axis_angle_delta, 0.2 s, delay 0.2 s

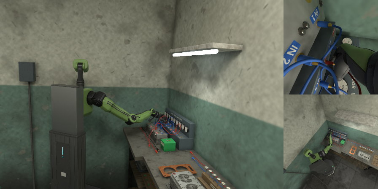R 628 -653 923, 9 -85 -51, 99 11 0, 2, tips 15 35 106, 18 60 108, 7 45 63, -10 43 56. Base. Camera -1244 -979 1513, 94 31 -16, 32 -94 5

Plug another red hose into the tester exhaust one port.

position: 0.0 -0.1 0.0; rotation: 0.94 0.27 0.20 0.2; gripper: 1.6; thumb: 0.1 -1.0 0.1; index: -0.1 1.0 -0.1; middle: 0.0 -0.2 0.6; ring: 0.0 -0.2 0.4
base: 0.0 0.0 0.0
